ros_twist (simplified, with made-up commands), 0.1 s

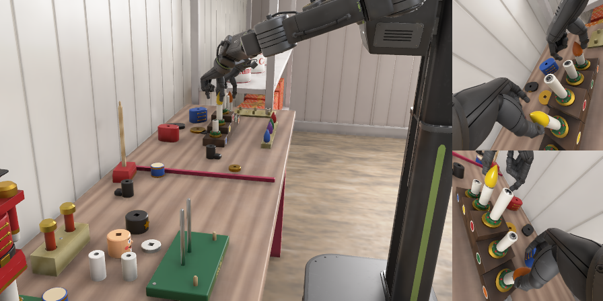R 576 -312 110, 0 0 -100, 87 50 -1, 33, tips 8 5 104, 13 65 105, 5 36 62, -8 34 55, -18 32 50. L 584 -138 148, 0 0 -100, -87 50 0, 32, tips 14 -6 105, 13 -64 105, 5 -36 62, -9 -34 55, -18 -33 50. Base. Camera 248 1355 507, 18 -92 -34, -98 -19 1

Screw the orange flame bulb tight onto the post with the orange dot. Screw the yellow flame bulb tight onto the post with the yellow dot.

right_twist: {linear: {x: 0.002, y: -0.001, z: -0.004}, angular: {x: 0.00, y: 0.00, z: 0.00}}
right_gripper: {position: 0.014}
right_thumb: {thumb_x: 0.009, thumb_y: 0.013, thumb_z: -0.001}
right_index: {index_x: 0.000, index_y: 0.000, index_z: 0.000}
right_middle: {middle_x: 0.000, middle_y: 0.000, middle_z: 0.000}
right_ring: {ring_x: 0.000, ring_y: 0.000, ring_z: 0.000}
right_little: {little_x: 0.000, little_y: 0.000, little_z: 0.000}
left_twist: {linear: {x: 0.004, y: 0.002, z: -0.001}, angular: {x: 0.00, y: 0.00, z: 0.00}}
left_gripper: {position: 0.013}
left_thumb: {thumb_x: 0.001, thumb_y: -0.015, thumb_z: -0.006}
left_index: {index_x: 0.000, index_y: 0.000, index_z: 0.000}
left_middle: {middle_x: 0.000, middle_y: 0.000, middle_z: 0.000}
left_ring: {ring_x: 0.000, ring_y: 0.000, ring_z: 0.000}
left_little: {little_x: 0.000, little_y: 0.000, little_z: 0.000}
cmd_vel: {linear: {x: 0.000, y: 0.000}, angular: {z: 0.00}}
